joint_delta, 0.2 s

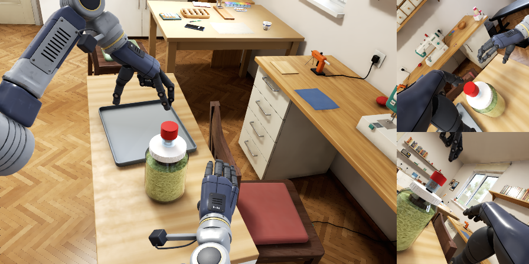R joints 44 44 -53 73 110 -57 -73, 599 -107 1024, 35 64 -68, 32 60 73, 96, tips 15 -12 123, 21 106 124, 4 106 125, -13 107 122, -28 104 102. L joints -63 89 56 104 -63 -101 -49, 481 65 1174, 2 -2 -100, -94 34 -2, 96, tips 16 12 123, 24 -104 125, 6 -106 125, -10 -40 66, -21 -40 59. Torso joints 614. Base. Camera 326 -532 1581, 36 70 -62, 92 -37 12

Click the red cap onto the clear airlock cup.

R499500500498500500499500 L494511506502485504492500t500500500i500499500m500500500r500500499l500500500
